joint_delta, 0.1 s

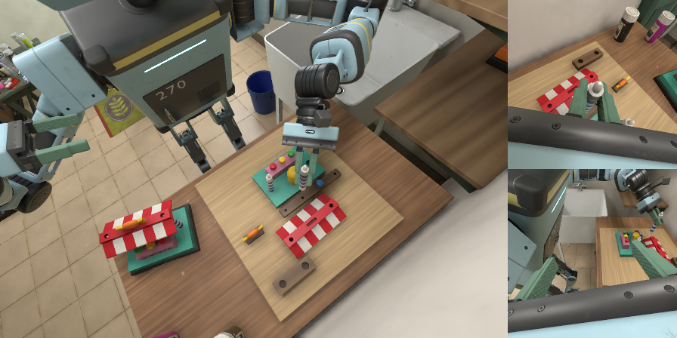R joints 44 58 25 130 -38 90 -39, 267 -259 351, -5 92 -38, 96 14 22, 110. L joints 103 47 -80 116 -119 47 32, 555 86 192, 58 -57 -59, -70 -71 0, 15. Torso joints 453. Base. Camera 710 -67 682, -44 14 -89, 53 84 -13

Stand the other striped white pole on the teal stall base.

R499499500500499500500500 L504592505576541487471495
